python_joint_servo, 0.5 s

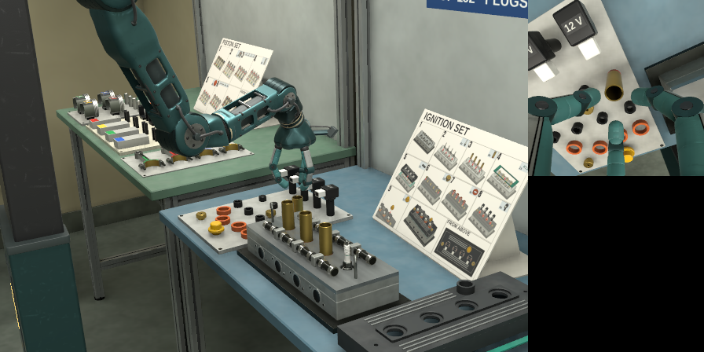R joints -16 17 87 15 -67 157, 516 151 112, 0 -1 -100, -79 -62 1, 40, tips 0 -28 152, 24 14 152, -24 14 152. Torso joints 845. Base. Camera -204 -1389 715, 36 87 -33, 92 -40 -6
arm.servo_j([-0.279, 0.298, 1.520, 0.257, -1.176, 2.736])
arm.gripper.move(0.040)
arm.move_thumb(0.000, -0.028, 0.152)
arm.move_index(0.024, 0.014, 0.152)
arm.move_middle(-0.024, 0.014, 0.152)
torso.move(0.845)
base.move(0.000, 0.000, 0.000)

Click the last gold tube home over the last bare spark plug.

arm.servo_j([-0.283, 0.296, 1.515, 0.261, -1.163, 2.735])
